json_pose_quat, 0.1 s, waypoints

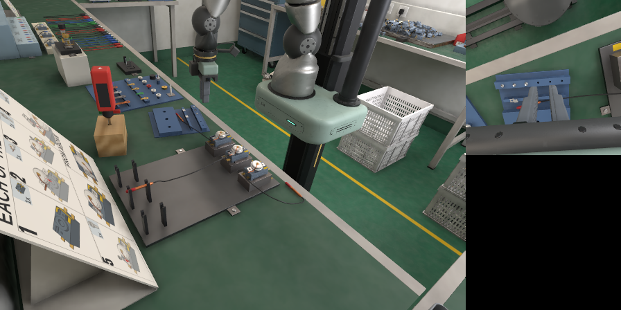R 333 -91 96, 0 0 -100, 26 97 0, 16. Base. Camera 772 632 503, -50 -63 -60, -82 57 8
{"arm": {"position": [0.333, -0.091, 0.096], "rotation": [0.001, -0.131, -0.991, -0.002], "gripper": 0.016}, "base": [0.000, 0.000, 0.000]}

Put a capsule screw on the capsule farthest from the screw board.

{"arm": {"position": [0.329, -0.114, 0.088], "rotation": [-0.001, -0.103, -0.995, 0.012]}}
